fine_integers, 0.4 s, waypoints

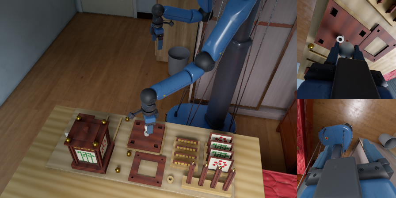R 311 -226 983, 0 0 -100, 0 -100 0, 94. L 562 329 895, -1 0 -100, 14 99 0, 42. Base. Camera 829 1082 1940, -23 -65 -72, -94 33 0
31054,-22556,98259,31403,36,74,9400,56243,32901,89461,-2180,-31274,-17,4202,0,0,0

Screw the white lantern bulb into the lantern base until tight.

31028,-22538,98254,31405,36,78,9400,56429,30376,88422,-112,-31402,-82,3955,-10,10,0
